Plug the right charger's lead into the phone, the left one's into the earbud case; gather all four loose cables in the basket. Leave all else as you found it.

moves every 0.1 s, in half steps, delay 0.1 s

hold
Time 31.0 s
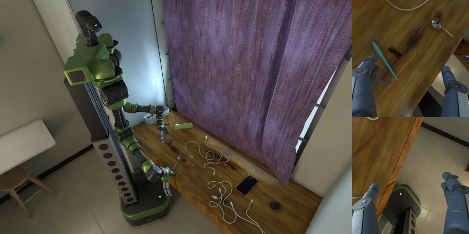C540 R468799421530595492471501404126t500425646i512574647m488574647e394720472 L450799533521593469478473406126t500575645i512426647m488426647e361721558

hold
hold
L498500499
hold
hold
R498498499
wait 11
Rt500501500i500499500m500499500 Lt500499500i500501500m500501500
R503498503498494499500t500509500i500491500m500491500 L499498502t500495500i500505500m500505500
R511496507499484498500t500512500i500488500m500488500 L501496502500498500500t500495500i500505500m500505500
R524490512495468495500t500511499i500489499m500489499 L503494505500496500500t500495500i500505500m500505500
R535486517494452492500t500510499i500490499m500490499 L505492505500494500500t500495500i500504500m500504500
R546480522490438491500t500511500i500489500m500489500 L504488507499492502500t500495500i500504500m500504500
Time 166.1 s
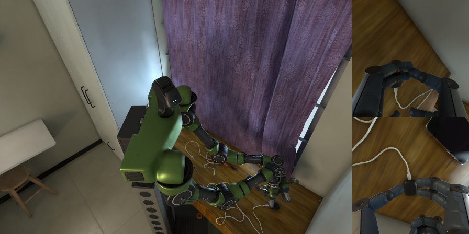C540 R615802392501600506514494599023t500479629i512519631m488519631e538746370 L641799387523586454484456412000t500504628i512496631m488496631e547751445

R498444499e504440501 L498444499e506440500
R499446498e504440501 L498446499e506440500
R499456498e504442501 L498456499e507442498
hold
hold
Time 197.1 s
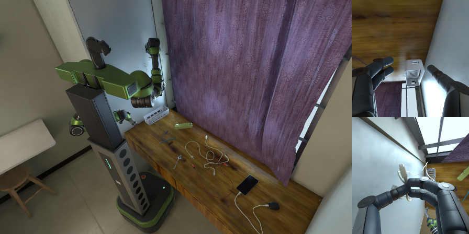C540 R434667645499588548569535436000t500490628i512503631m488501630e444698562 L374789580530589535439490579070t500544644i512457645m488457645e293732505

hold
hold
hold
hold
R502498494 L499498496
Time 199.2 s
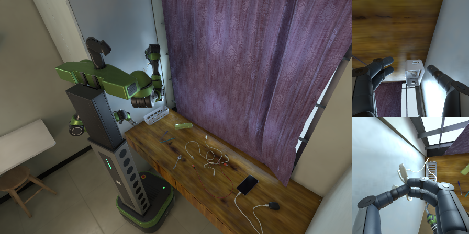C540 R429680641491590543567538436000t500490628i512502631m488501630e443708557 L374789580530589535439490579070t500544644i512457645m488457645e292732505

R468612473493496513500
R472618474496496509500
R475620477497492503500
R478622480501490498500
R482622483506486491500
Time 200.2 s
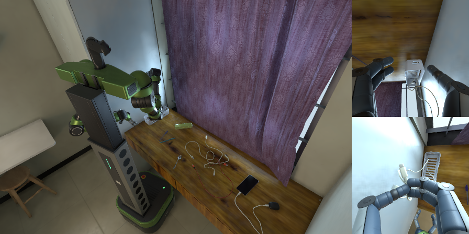C540 R419728634487590542576536446000t500490628i512502631m488501630e439734532 L374789580530589535439490579070t500544644i512457645m488457645e292732505

R498566493511484482500
R499552496510486486500
R499536496507490489500
R499524496504494493500
hold
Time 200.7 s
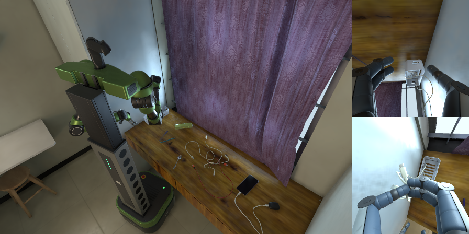C540 R419742634493588547586530457000t500490628i512502631m488501630e438739525 L374789580530589535439490579070t500544644i512457645m488457645e292732505

R501504498501498498500
R501500498
hold
hold
R506506493499494496500
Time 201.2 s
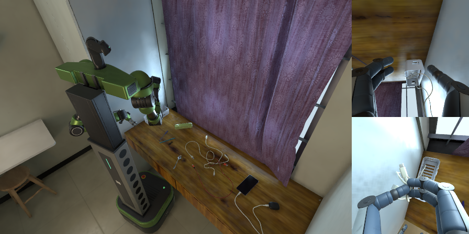C540 R419744634494588547587528459000t500490628i512502631m488501630e438739524 L374789580530589535439490579070t500544644i512457645m488457645e292732505

R511514489496486491500
R520530480495470480500
R525542478496454470500
R525552478499436458500
R521556483505424452500
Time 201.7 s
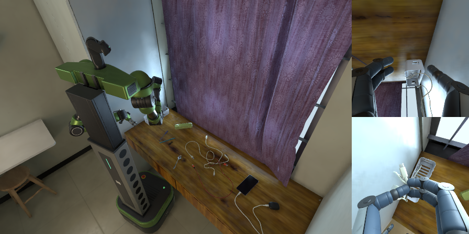C540 R422749631497590544596516475000t500490628i512502631m488501630e439739524 L374789580530589535439490579070t500544644i512457645m488457645e292732505

R513552491511416443500
R507548498516414438500
R499544502519412437500
R493542504519412437500
R487540503520410441500
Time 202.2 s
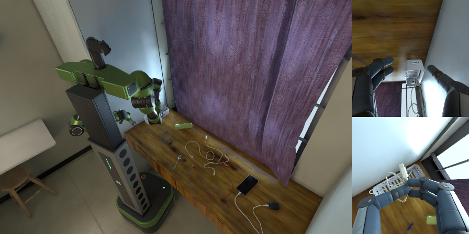C540 R424760631505585553591474532000t500490628i512503631m488501630e438738526 L374789580530589535439490579070t500544644i512457645m488457645e292732505

R483540502519410445500
R477540500520410449500
R474540497519412451500
R472540497519412451500
R473540493518414449500
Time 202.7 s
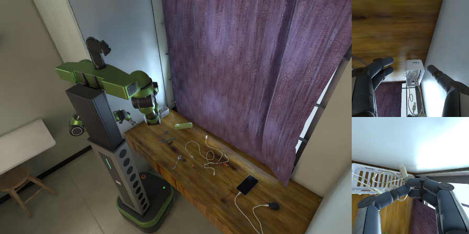C540 R420768632498575566539440570000t500490628i512503631m488501630e435739525 L374789580530589535439490579070t500544644i512457645m488457645e292732505

R473538491516414448500
R474538489512414445500
R477538486508414444500
R477536484507414444500
R478534482505414443500
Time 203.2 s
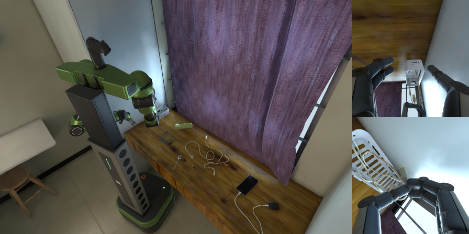C540 R415777631484572567470432566000t500490628i512502631m488501630e432740522 L374789580530589535439490579070t500544644i512457645m488457645e292732505

R478534482503414443500
R480534480497416439500
R482534481492418436500
R485534479485418432500
R487532480479418432500
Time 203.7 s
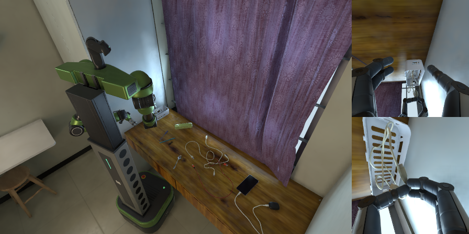C540 R410784627479582553414458530000t500490628i512502631m488501630e428741519 L374789580530589535439490579070t500544644i512457645m488457645e292732505

R487530480475422438500
R490526483474432448500
R493520486479446461500
R494512490486462474500t500510494i500491494m500492495
Rt500506497i500494496m500494497
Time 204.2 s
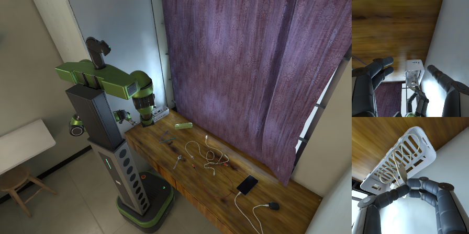C540 R408790624492595531401496486000t500490628i512502631m488501630e423739522 L374789580530589535439490579070t500544644i512457645m488457645e292732505

Rt500505498i500495497m500496498
hold
hold
R501500496500500500500m500495497
R501500496500498500500
R501502496497492495500
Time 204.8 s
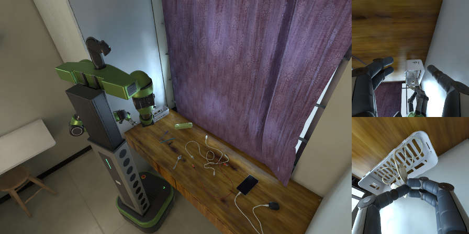C540 R408791623494596528402500480000t500490628i512502631m488501631e422739522 L374789580530589535439490579070t500544644i512457645m488457645e292732505

R503504497494484490500
R505508495488466482500
R508516494482450475500
R512526495477440471500
R514538495475438471500
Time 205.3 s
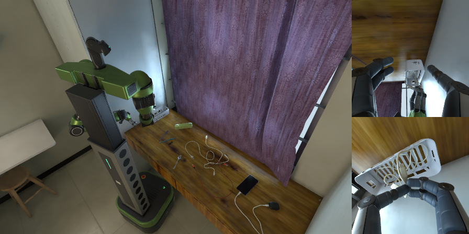C540 R409793622499598520409508460000t500490628i512502631m488501631e422738523 L374789580530589535439490579070t500544644i512457645m488457645e292732505

R513552497478448475500
R513562499484462483500
R512566501492478492500
R512566503497488497500t500506496i500493495m500494496
R509556504t500508496m500493496
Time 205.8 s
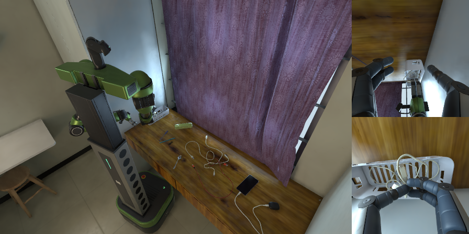C540 R411805622509599508426512433000t500490628i512502631m488501631e421736526 L374789580530589535439490579070t500544644i512457645m488457645e292732505

R509546504t500507496m500494496
R508534502t500505497i500495496m500495497
R506522502
hold
hold
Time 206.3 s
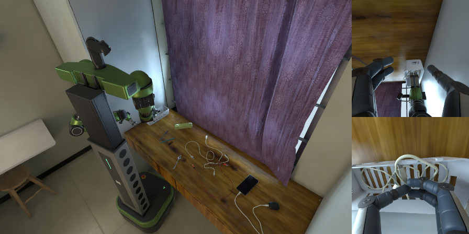C540 R413814624509599508427512432000t500490628i512502631m488501631e421734529 L374789580530589535439490579070t500544644i512457645m488457645e292732505

hold
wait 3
R500498500
hold
hold
R501500498
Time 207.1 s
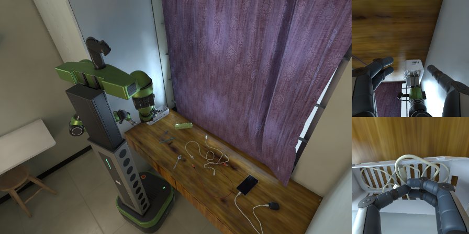C540 R413814624509599508427512432000t500490628i512502631m488501631e421734529 L374789580530589535439490579070t500544644i512457645m488457645e292732505

hold
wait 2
Rt500503498i500498497m500498498
Rt500493500i500510500m500511500
Rt500484501i500522500m500524500
Rt500481502i500526500m500528500
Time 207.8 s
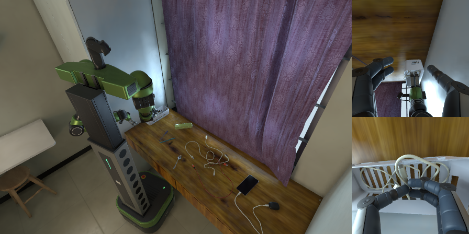C540 R413814624509599508427512432002t500487628i512507630m488506630e421734529 L374789580530589535439490579070t500544644i512457645m488457645e292732505

Rt500485501i500523499m500523499
Ri500517499m500516499
Rt500496500i500512499m500510499
Rm500506499
Ri500503500m500502500
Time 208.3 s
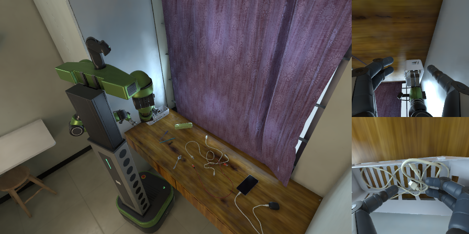C540 R413814624509599508427512432050t500469629i512536629m488536630e421734529 L374789580530589535439490579070t500544644i512457645m488457645e292732505

Ri500498501m500497500
Ri500494501m500494501
Ri500494501m500494501
Ri500495501
hold
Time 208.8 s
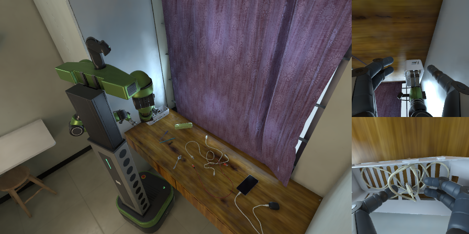C540 R413814624509599508427512432046t500468629i512532630m488532630e421734529 L374789580530589535439490579070t500544644i512457645m488457645e292732505

Ri500499500
Rt500494506i500506506m500506506
R504496501t500489515i500511515m500510515
R507496504m500509513
R509494506
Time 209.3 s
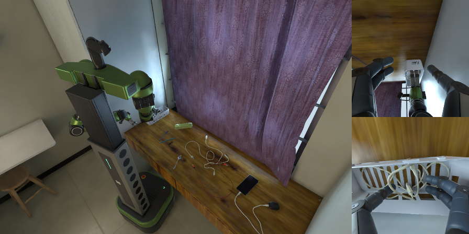C540 R413814624509599508427512432063t500460640i512540642m488540641e421734529 L374789580530589535439490579070t500544644i512457645m488457645e292732505

R509496506t500495503i500504503m500504503
R509496506
R509496506t500497501m500503501
R509494506
R509494506
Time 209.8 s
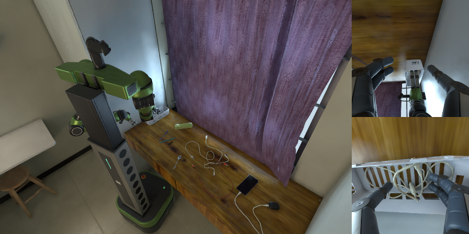C540 R415813626509599508427512432074t500454645i512545647m488545646e421733531 L374789580530589535439490579070t500544644i512457645m488457645e292732505

R511494507
R509496504
R508496502
hold
hold
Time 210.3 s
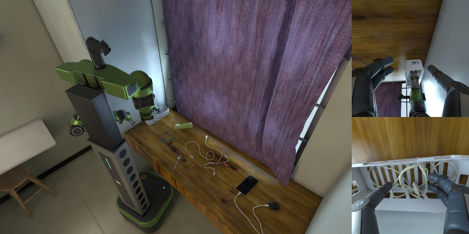C540 R416813627509599508427512432075t500453645i512545647m488545646e422732532 L374789580530589535439490579070t500544644i512457645m488457645e292732505

hold
R499486496
R498470493500502500500
R499444487501506502500
R506422477501512504500
R519402460502524509500
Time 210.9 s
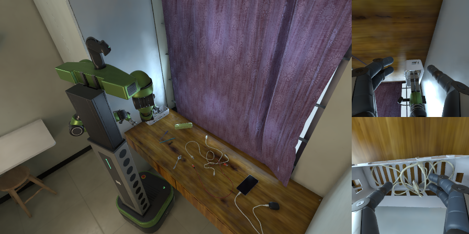C540 R416809627509599508426512433075t500453645i512545647m488546646e422734530 L374789580530589535439490579070t500544644i512457645m488457645e292732505

R530394442503538511500
R539400432504546516500
R541416430504548516500
R536438443501540513500
R528458458499530510500
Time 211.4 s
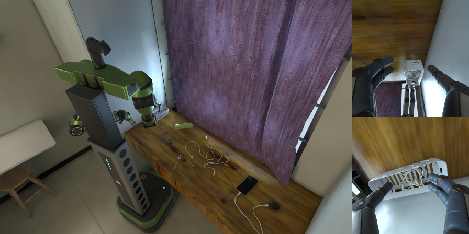C540 R422789616502599510412507454075t500453645i512545647m488546646e427741519 L374789580530589535439490579070t500544644i512457645m488457645e292732505

R515476475
hold
hold
hold
hold
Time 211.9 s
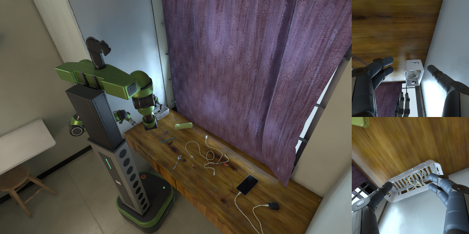C540 R425784611499600510406503465075t500453645i512545647m488546646e429743517 L374789580530589535439490579070t500544644i512457645m488457645e292732505

R511500489500504500500t500508492i500492491m500491491
R525504478502506499500t500512486i500488486m500488486
R549508457504512499500t500512486i500488486m500488486
R570512438506518500500t500511491i500490492m500490492
R592516419508524500500t500511496i500490496m500490497
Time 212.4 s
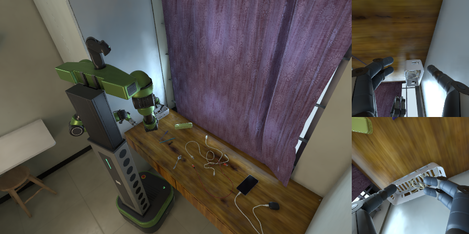C540 R430785607500599511405503470048t500467632i512532633m488531632e430744514 L374789580530589535439490579070t500544644i512457645m488457645e292732505

R606518404509528498500t500510499i500491499m500494499
R614520396511530499500t500503498i500498499m500494499
R617520392511530499500t500503500i500497500m500497500
R620522391509530498500t500504498i500497499m500497499
R620520391509532498500t500510496i500493498m500494498
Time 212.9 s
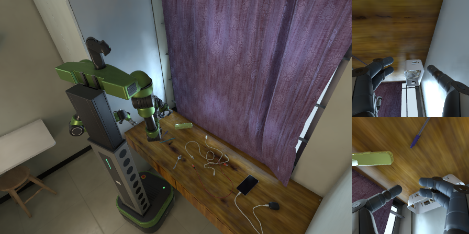C540 R452789588503598518401505489029t500477629i512523630m488522630e437750494 L374789580530589535439490579070t500544644i512457645m488457645e292732505

R620520391505532497500t500502500i500498500m500498500
R619518393503532497500t500497502m500500501
R619516393501532498500i500502501
R619514395499532498500
R619514395497532497500m500501500
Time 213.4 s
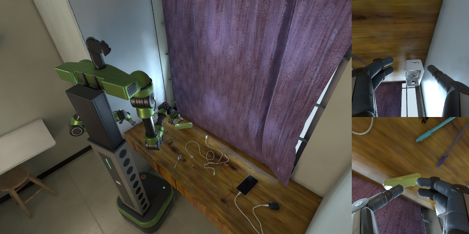C540 R477792566508598520401505512025t500478629i512520630m488520630e438752475 L374789580530589535439490579070t500544644i512457645m488457645e292732505

R619514395495532495500
R619516393495534495500
R619514393497534495500
R619516393497534495500
R621514395497532495500
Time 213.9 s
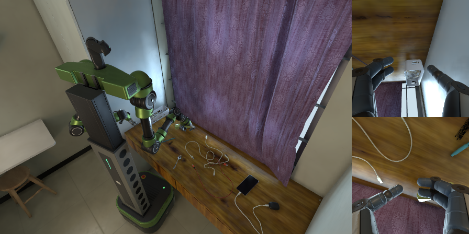C540 R501795544514598515406508535026t500478629i512521630m488521630e434752468 L374789580530589535439489579070t500544644i512457645m488457645e292732505

R621516395497530495500
R621518395497528497500
R621526395494522500500
R620532397493516504500
R620540399492506508500
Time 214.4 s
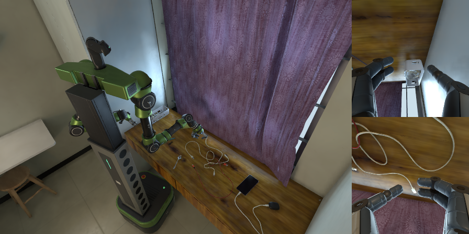C540 R526800522516598510415509552026t500478629i512521630m488521630e433752472 L374789580530589535439489579070t500544644i512457645m488457645e292732505

R620546399491500512500
R620550399488496515500
R617550403488494515500
R606546410490494516500
R591540423491494512500
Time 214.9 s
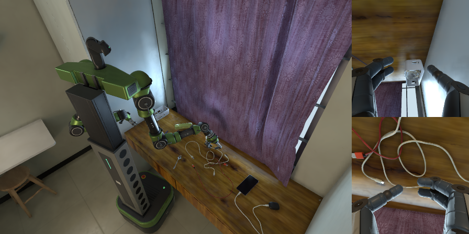C540 R550810501506600504414503551026t500478629i512521630m488521630e448752480 L374789580530589535439489579070t500544644i512457645m488457645e292732505

R569528442493496511500
R546518460
R525508478497498503500
hold
hold
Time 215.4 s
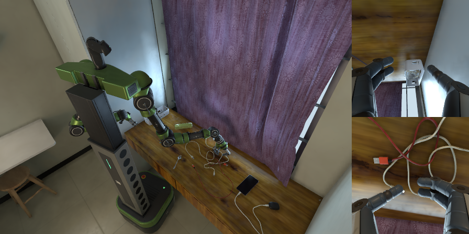C540 R561815491500600500413500549026t500478629i512521630m488521630e462749482 L374789580530589535439489579070t500544644i512457645m488457645e292732505

hold
hold
hold
R499500502
R499500504
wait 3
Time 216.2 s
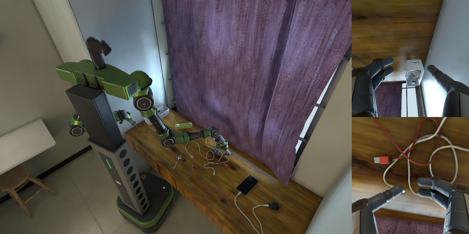C540 R561815491500600500413500549026t500478629i512521630m488521630e463749482 L374789580530589535439489579070t500544644i512457645m488457645e292732505

R501506502502506501500
R505514505502514501500t500503498i500498499m500498499
R508526508503522503500t500502500i500499500m500498500
R512536509503526505500t500504498i500497499m500497499
R511538507503522505500t500508497i500494498m500494498
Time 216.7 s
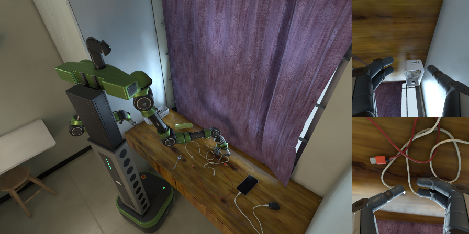C540 R562818492499600501417498556023t500480629i512520630m488520630e465748483 L374789580530589535439489579070t500544644i512457645m488457645e292732505

R507534504501514502500t500499501i500500501m500500501
R501524502m500502501
R500516500
hold
hold
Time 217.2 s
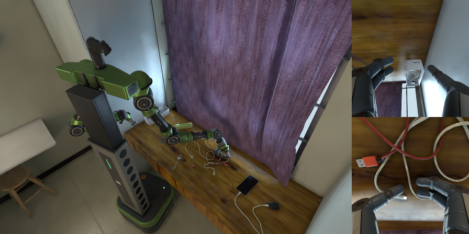C540 R564824493497600502422496562022t500480629i512519631m488519630e470746484 L374789580530589535439489579070t500544644i512457645m488457645e292732505

hold
R498500499t500504500i500496500m500496500
Ri500495500m500495500
Rt500504500i500495500m500495500
Rt500504501i500495500m500495500
Rt500504501i500495500m500495500
